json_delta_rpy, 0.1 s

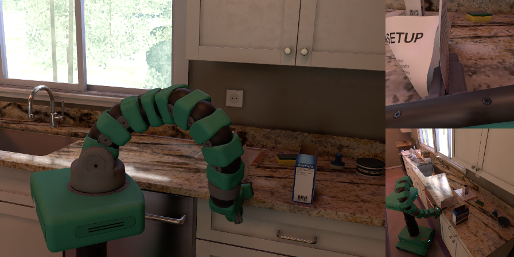R 562 7 34, 71 71 -6, 69 -67 27, 2. Camera -260 -1191 619, 44 86 -26, 89 -45 3

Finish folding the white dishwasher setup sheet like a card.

{"arm": {"position": {"x": -0.7, "y": 0.0, "z": -0.9}, "rotation": {"roll": -1.9, "pitch": -2.3, "yaw": 0.3}, "grip": 0.00}}
